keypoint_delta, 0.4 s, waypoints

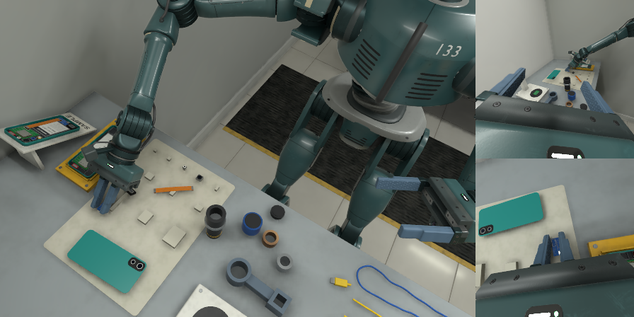R -233 756 390, -36 73 -58, -85 0 52, 16. L 313 497 283, -100 7 4, 7 36 93, 110. Base. Camera 773, 9 81 58, 99 -11 0

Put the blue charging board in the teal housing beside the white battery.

R509474514472500514486500518 L500500500 B500500500
